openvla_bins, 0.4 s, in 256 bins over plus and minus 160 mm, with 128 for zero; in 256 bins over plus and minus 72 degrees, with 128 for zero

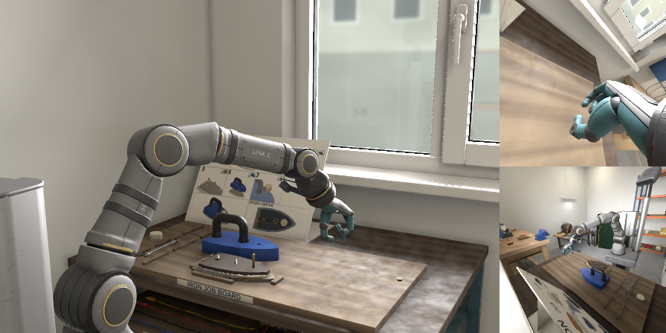R 193 167 1208, 1 98 18, 90 -8 42, 10, tips 14 24 90, 15 55 91, 5 37 62. Base. Camera 498, -1 -98 -19

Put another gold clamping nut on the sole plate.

198 152 119 128 127 127 32 128 128 128 128 128 128 128 128 128 128 128 128
